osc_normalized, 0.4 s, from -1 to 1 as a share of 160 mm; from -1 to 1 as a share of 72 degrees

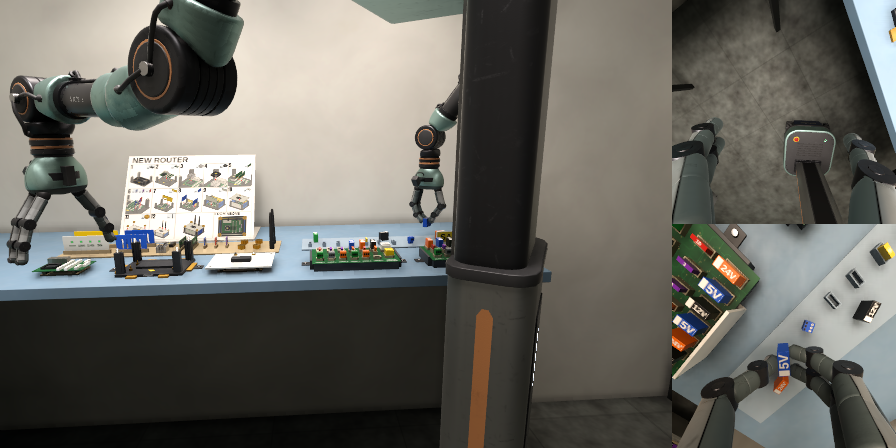R 166 -578 85, 0 0 -100, 98 -17 0, 9, tips 0 -13 145, 12 12 146, -12 13 146. L 545 237 156, 0 0 -100, 0 -100 0, 126, tips 0 75 145, 12 -74 147, -12 -74 147. Base. Camera -186 606 334, 48 -85 -21, -87 -49 -1

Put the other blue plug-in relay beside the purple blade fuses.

[0.319, 0.439, 0.000, -0.002, 0.004, -0.497, 1.00, 0.000, 0.000, 0.000, 0.000, 0.000, 0.000, 0.000, 0.000, 0.000, 0.000, 0.000, 0.000, 0.000, 0.000, 0.000, -1.00, 0.000, 0.000, 0.000, 0.000, 0.000, 0.000, 0.000, 0.000, 0.000, 0.000, 0.000, 0.000]
